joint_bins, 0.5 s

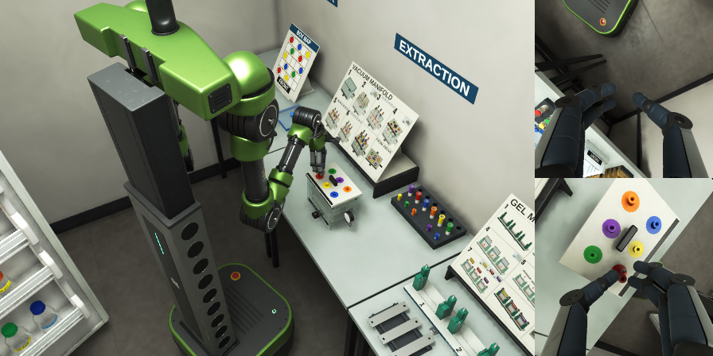R joints -15 -6 128 -4 -92 165, 418 -169 994, -11 -26 -96, -89 -40 21, 16, tips 0 -16 146, 12 21 146, -12 12 147. L joints 58 -16 128 -28 -95 -125, 202 482 946, 7 -12 -99, -50 86 -14, 22, tips 0 20 146, 12 -19 146, -12 -18 146. Torso joints 713. Base. Camera -482 -950 2148, 45 54 -71, 72 -69 -7

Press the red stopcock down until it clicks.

155 115 149 171 133 129 46 128 126 128 128 125 128 128 132 128 128 128 128 128 128 128 45 128 128 128 128 128 128 128 128 128 128 128 128 128
